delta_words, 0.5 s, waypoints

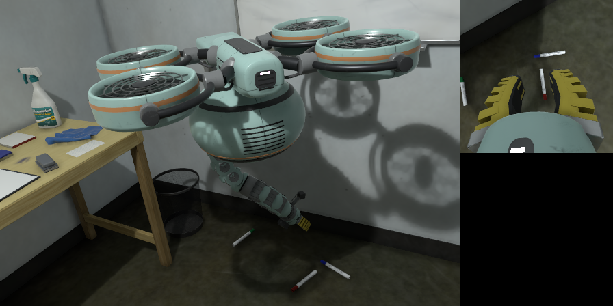R 153 962 1277, 47 80 38, 63 0 -78, 38. Camera 1273, -6 44 90, 99 13 0

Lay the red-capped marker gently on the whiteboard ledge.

R down 121 near 1 close 1
